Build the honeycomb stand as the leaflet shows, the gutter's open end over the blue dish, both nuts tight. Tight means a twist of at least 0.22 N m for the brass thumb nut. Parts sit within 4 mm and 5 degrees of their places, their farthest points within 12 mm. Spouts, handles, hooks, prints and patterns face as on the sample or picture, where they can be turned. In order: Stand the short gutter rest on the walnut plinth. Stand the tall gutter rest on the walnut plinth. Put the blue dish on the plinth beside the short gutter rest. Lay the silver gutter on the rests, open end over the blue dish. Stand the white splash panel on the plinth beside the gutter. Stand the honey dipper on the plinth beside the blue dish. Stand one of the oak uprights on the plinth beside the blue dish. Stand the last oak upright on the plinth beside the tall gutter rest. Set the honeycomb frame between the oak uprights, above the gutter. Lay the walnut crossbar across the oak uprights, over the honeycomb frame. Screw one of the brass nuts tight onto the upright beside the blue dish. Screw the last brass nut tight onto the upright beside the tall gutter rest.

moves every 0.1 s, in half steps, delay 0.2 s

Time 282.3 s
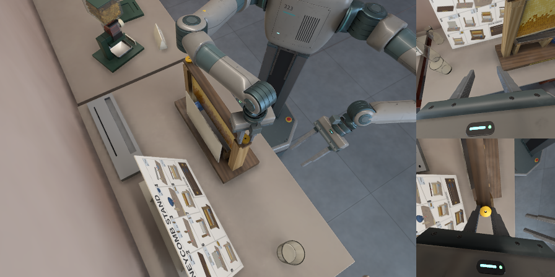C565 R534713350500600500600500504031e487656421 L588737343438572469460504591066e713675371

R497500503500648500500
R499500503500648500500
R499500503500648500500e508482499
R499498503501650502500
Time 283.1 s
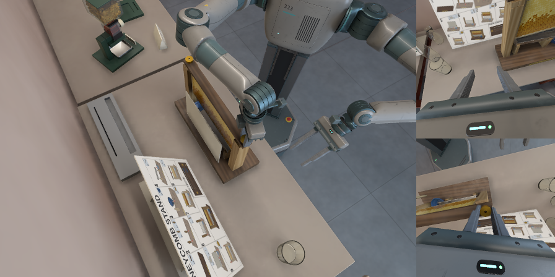C565 R534713350500600500497500400031e488651422 L588738343438572469460504591066e713675371

R498498505501648502500
R498498505501650502500
R498498505501650502500e513476500
R498498505501650502500
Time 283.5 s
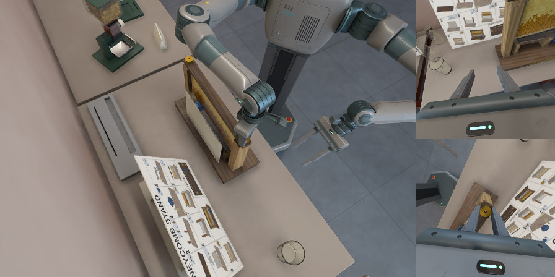C565 R534713350501600500425500434031e488648423 L588738343438572469460504591066e713675371

R498498505501648502500
R498498505501648502500
R497498503503648501500
R499498503503650501500
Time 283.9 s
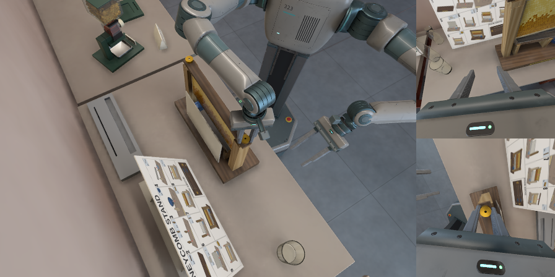C565 R534713350500600500401500510031e489644424 L588737343438572469460504591066e713675371

R499498503503650501500e523472498
R499498504503650501500
R499498504503648501500
R499498504503648501500
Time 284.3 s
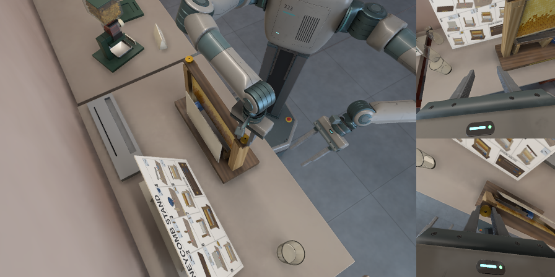C565 R534713350500600500440500580031e491639424 L588737343438572469460505591066e713675371

R498498505503648501500
R498498505503650501500
R499498504503642501500
R499498504503604501500
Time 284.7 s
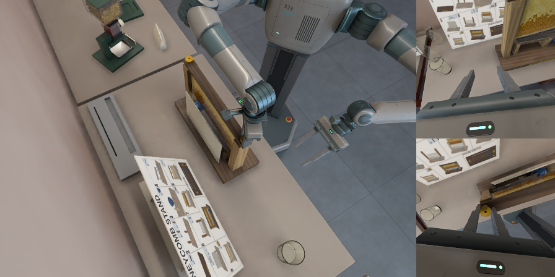C565 R534713350500600500518500598031e493634425 L588737343438572469460504591066e713675371

R499498503502558499510
R497498503502522499500
R497500503502496499500
R499500504502452499500
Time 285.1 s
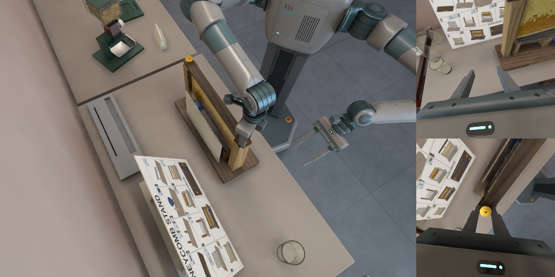C565 R534713350500600500559500581041e495631426 L588737343438572469460504591066e713675371

R499500504500410500500
R499498504500378500500
R498498505500364500500
R499498503500358500500
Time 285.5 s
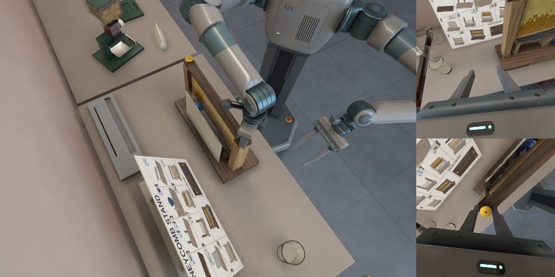C565 R534713350500600500524500597041e494634425 L588737343438572469460504591066e713675371

R499498503500356500500e491532493
R499498503499356498500
R499498504499356498500
R499498504499356498500
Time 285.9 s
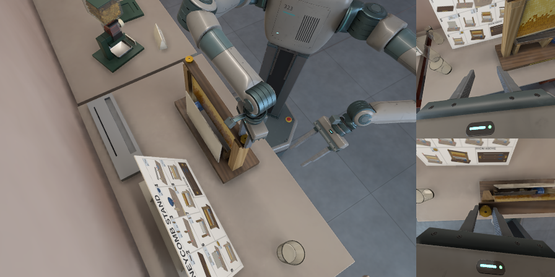C565 R534713350500600501449499586041e492639424 L588738343438572469460504591066e713675371

R498500505500356500500
R497498503500356500500
R499498503500356500500
R499498503499356498500e497524492
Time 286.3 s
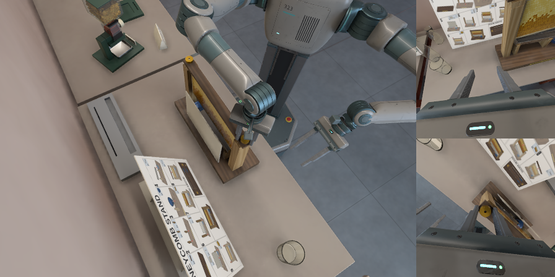C565 R534713350500600501403500523041e490644423 L588737343438572469460504591066e713675371

R499498503499356498500
R499498504499356498500
R499498504500356500500
R499498504500356500500
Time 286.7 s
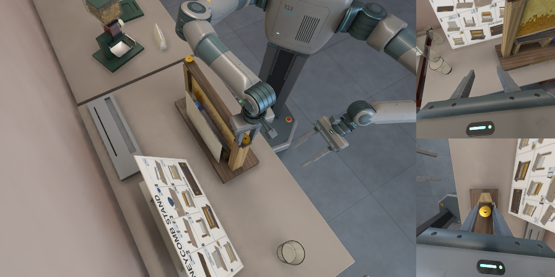C565 R534713350500600500415500447041e489647423 L588737343438572469460504591066e713675371

R499500504500356500500
R499500503500356500500
R499498503500356500500
R499498503501356497500e506514492
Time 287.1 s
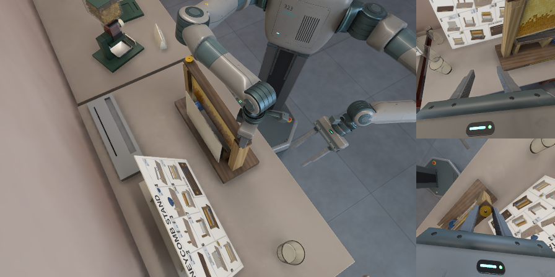C565 R534713350500600500479500402041e488651422 L588737343438572469460504591066e713675371

R499498504502356499500
R499498504500356500500
R499498504500356500500
R499498503499356498500
